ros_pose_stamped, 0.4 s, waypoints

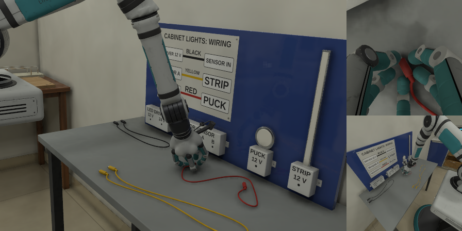R 641 -143 821, 52 16 -84, -80 -26 -54, 25, tips 0 -21 147, 21 -7 147, 13 15 146, -13 15 146, -20 -6 147. Base. Camera -113 -912 1301, 62 73 -29, 77 -64 5
pose: {position: {x: 0.6413, y: -0.1434, z: 0.8212}, orientation: {x: -0.776, y: 0.565, z: -0.167, w: 0.227}}
gripper: {position: 0.0250}
thumb: {thumb_x: 0.0000, thumb_y: -0.0214, thumb_z: 0.1470}
index: {index_x: 0.0210, index_y: -0.0068, index_z: 0.1472}
middle: {middle_x: 0.0129, middle_y: 0.0155, middle_z: 0.1462}
ring: {ring_x: -0.0128, ring_y: 0.0152, ring_z: 0.1463}
little: {little_x: -0.0196, little_y: -0.0062, little_z: 0.1473}
base: {forward: 0.0000, left: 0.0000, turn_left: 0.000}

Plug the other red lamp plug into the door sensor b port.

pose: {position: {x: 0.6377, y: -0.1437, z: 0.8149}, orientation: {x: -0.775, y: 0.565, z: -0.167, w: 0.227}}
gripper: {position: 0.0055}
thumb: {thumb_x: 0.0000, thumb_y: -0.0101, thumb_z: 0.1432}
index: {index_x: 0.0066, index_y: -0.0020, index_z: 0.1413}
middle: {middle_x: 0.0047, middle_y: 0.0059, middle_z: 0.1414}
ring: {ring_x: -0.0042, ring_y: 0.0057, ring_z: 0.1415}
little: {little_x: -0.0055, little_y: -0.0018, little_z: 0.1414}
base: {forward: 0.0001, left: 0.0000, turn_left: 0.000}
